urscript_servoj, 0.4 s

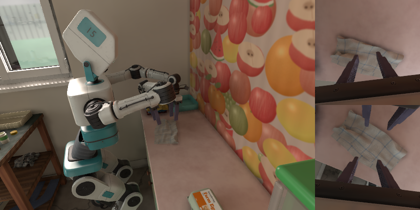R joints 105 18 -101 115 -93 79 93, 397 -20 98, 22 1 -98, 6 -100 0, 56. L joints 99 -1 -101 59 107 -87 -119, 514 -28 99, -6 0 -100, 5 -100 -1, 54. Torso joints 228. Base. Camera 62 -1010 701, 30 85 -43, 93 -36 -8
servoj([1.8297, 0.3150, -1.7597, 2.0014, -1.6164, 1.3829, 1.6303]) # right
rq_move(143) # right
servoj([1.7330, -0.0183, -1.7676, 1.0282, 1.8626, -1.5205, -2.0702]) # left
rq_move(148) # left
set_torso([0.228])
set_base([0.000, 0.000, 0.0000])

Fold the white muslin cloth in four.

servoj([1.7999, 0.2318, -1.7893, 1.9043, -1.6272, 1.4109, 1.8793]) # right
rq_move(149) # right
servoj([1.7146, -0.0410, -1.7981, 1.0370, 1.8580, -1.4849, -2.3105]) # left
set_torso([0.226])
set_base([0.000, 0.000, -0.0002])
